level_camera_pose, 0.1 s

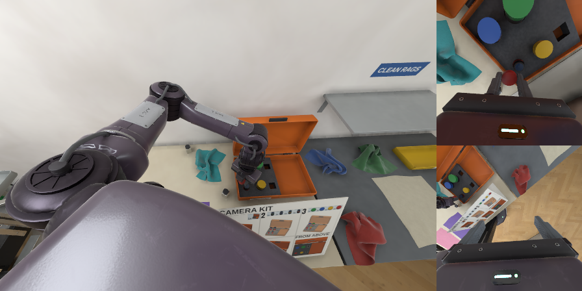R 462 197 24, 0 100 0, 85 0 -52, 110. L 108 631 258, 0 100 0, 75 0 -66, 33. Base. Head 32 54. Camera 733, 0 81 58, 100 0 0
R616549256500600500585500448110 L527658314500600500575500434033 B500500500 E500500

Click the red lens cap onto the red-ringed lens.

L532662313500600500575500434020 E499500
